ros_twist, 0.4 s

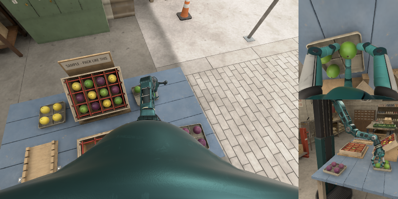R 577 -22 42, 0 0 -100, -92 38 0, 49, tips 0 -34 152, 29 17 153, -27 16 153. Base. Camera 94 -1 868, 47 -1 -88, -1 -100 0

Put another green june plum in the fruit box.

twist: {linear: {x: 0.000, y: 0.000, z: 0.019}, angular: {x: 0.00, y: 0.00, z: 0.00}}
gripper: {position: 0.028}
thumb: {thumb_x: 0.000, thumb_y: 0.048, thumb_z: -0.015}
index: {index_x: -0.058, index_y: -0.033, index_z: -0.023}
middle: {middle_x: 0.047, middle_y: -0.029, middle_z: -0.025}
cmd_vel: {linear: {x: 0.000, y: 0.000}, angular: {z: 0.000}}
